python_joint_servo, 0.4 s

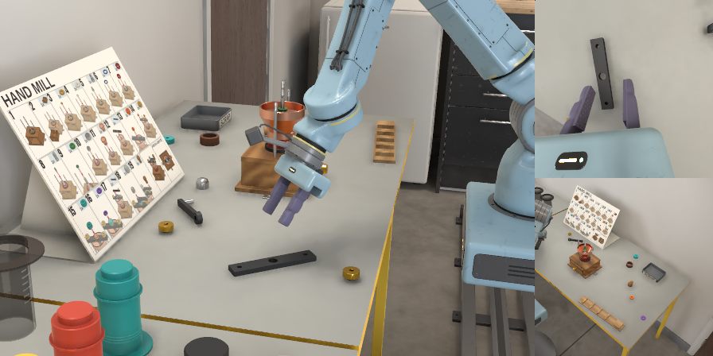R joints -6 38 38 119 -119 20 -87, 498 324 838, 42 38 -82, 67 -74 0, 43. Torso joints 427. Base. Camera 230 1432 1312, 23 -91 -35, -97 -25 2
arm.servo_j([-0.110, 0.661, 0.667, 2.085, -2.077, 0.351, -1.512])
arm.gripper.move(0.043)
torso.move(0.427)
base.move(0.000, 0.000, 0.000)

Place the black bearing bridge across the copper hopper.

arm.servo_j([-0.170, 0.765, 0.693, 2.050, -2.206, 0.509, -1.414])
